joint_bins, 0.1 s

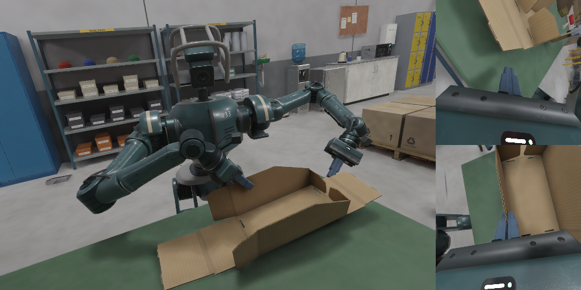R joints 74 31 -61 114 -85 72 -14, 385 33 128, -4 68 -73, 100 5 0, 2. L joints 56 110 -73 117 -31 53 -43, 333 355 59, 32 -72 -61, -49 -68 54, 0. Torso joints 253. Base. Camera 962 -172 475, -92 21 -34, 25 96 -10

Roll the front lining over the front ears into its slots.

128 129 129 128 129 128 127 0 125 119 132 119 130 130 141 1 128 128 128 128
